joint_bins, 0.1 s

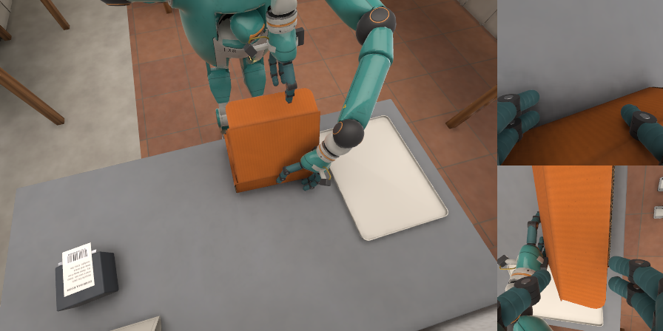R joints 137 42 -85 93 -73 80 80, 487 39 291, 23 9 -97, -97 0 -23, 58, tips 0 -38 145, 12 36 146, -12 37 147. L joints 104 41 -91 57 -57 52 -75, 662 50 51, 12 -49 -86, -21 -86 46, 82, tips 0 50 146, 12 -48 147, -12 -49 147. Torso joints 422. Base. Camera 873 -139 753, -39 8 -92, 23 97 -1

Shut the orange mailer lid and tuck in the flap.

122 122 129 110 137 135 115 118 128 128 128 128 128 128 128 128 128 128 128 128 128 128 128 128 166 128 128 128 128 128 128 128 128 128 128 128 128 128
